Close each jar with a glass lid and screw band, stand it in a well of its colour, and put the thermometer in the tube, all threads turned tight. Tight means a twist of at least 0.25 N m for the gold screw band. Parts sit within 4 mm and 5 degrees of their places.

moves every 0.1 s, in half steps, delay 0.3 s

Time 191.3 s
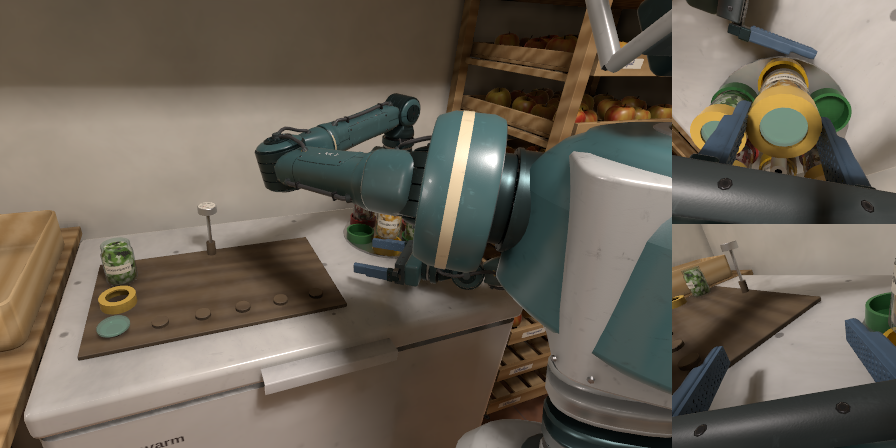C526 R520614443410510541542500591108e635584391 L534596466500600500405500531060e479556417

L501526498
L500520500
L500514500
L500508500
L500502500
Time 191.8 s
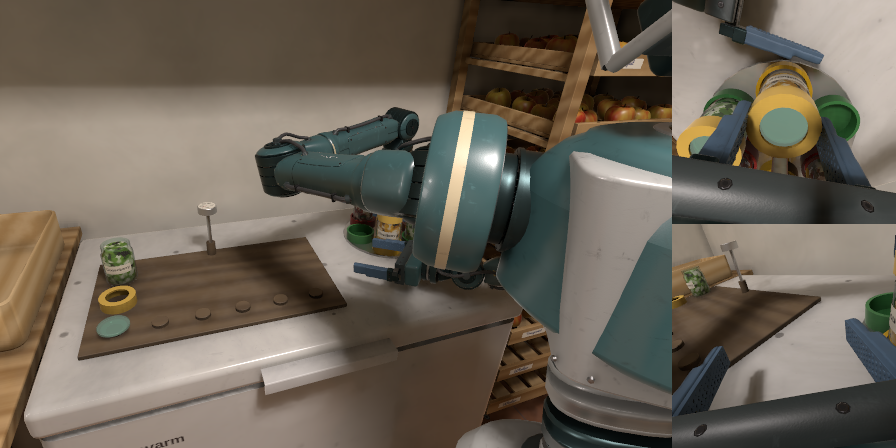C526 R520614443410510541542500591108e635584391 L534604466500600500405500531060e479558417

L500502500500500500512
hold
hold
hold
L500498500
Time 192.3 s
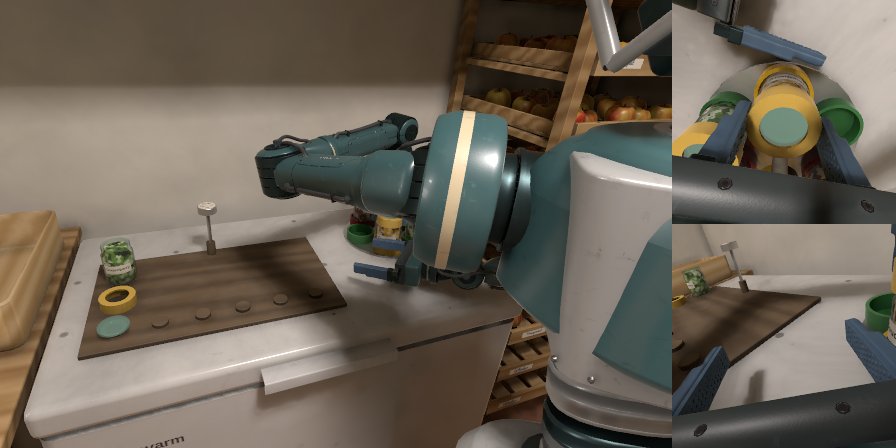C526 R520614443410510541542500591108e635584391 L534606466500600500405500531064e479559416

L498482499
L496462499
L483440494503494499500
L464428489504488499497
L436434482504478499500
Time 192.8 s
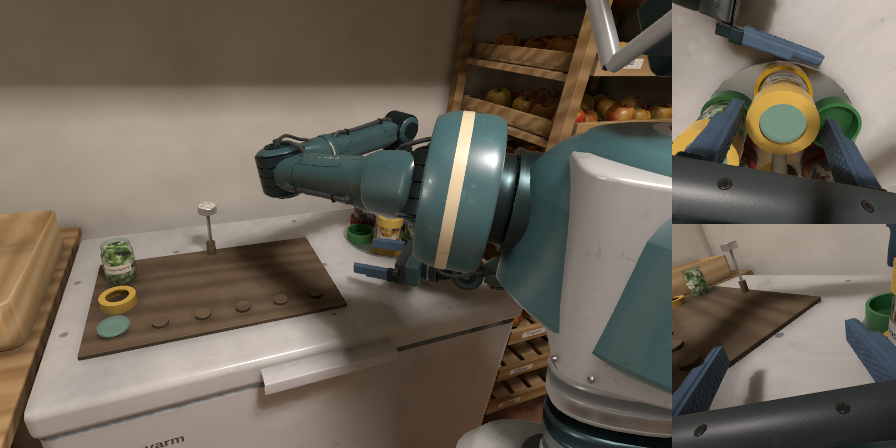C526 R520614443410510541542500591108e635584391 L534604466500600500405500531072e479558416

L415452476503472499500
L404472472502468501500
L402486471502466501500
L402496471503466499500
L402500471503466499500
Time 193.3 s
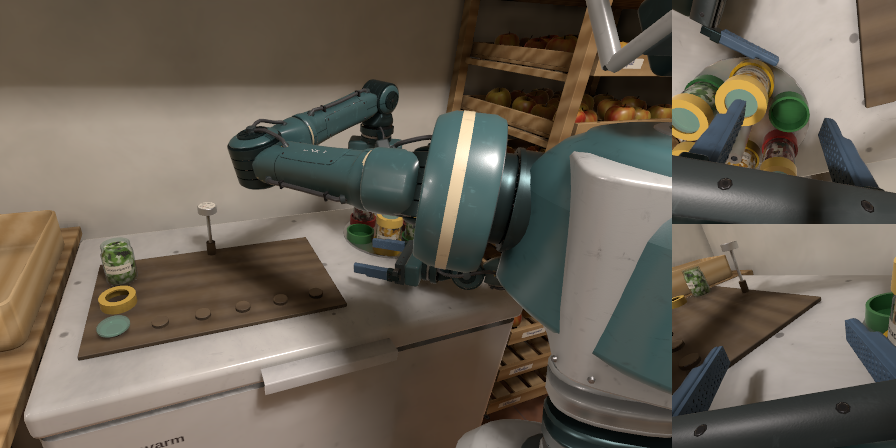C526 R520614443410510541542500591108e635584391 L519588461501600503401500514069e470551408

L400504471504468501500
L402504471504468501500
L402502471502466501500e481466427
L402502471502466501500
L402504471504468501500
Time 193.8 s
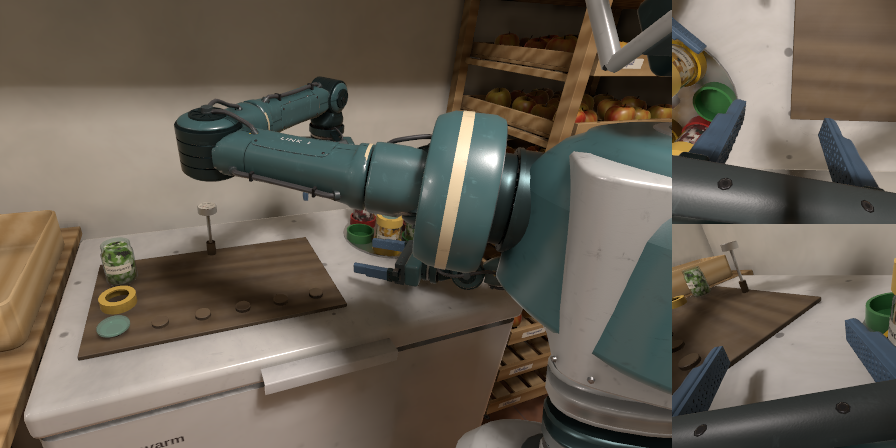C526 R520614443410510541542500591108e635584391 L492587453499600507402500482069e458540386

L400504471503468503500
L399502473503466503500
L401502473503466503500
L402502471503466503500
L402502471504466501500
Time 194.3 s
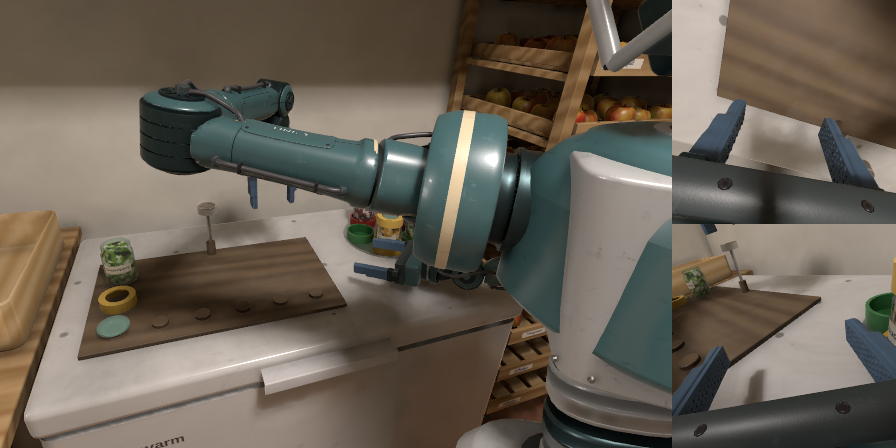C526 R520614443410510541542500591108e635584391 L465588445495600509412500453069e455531368

L402504471502466501500
L400504471501468503500
L402502471502468505500
L402502471502466505500
L402502471501466504500
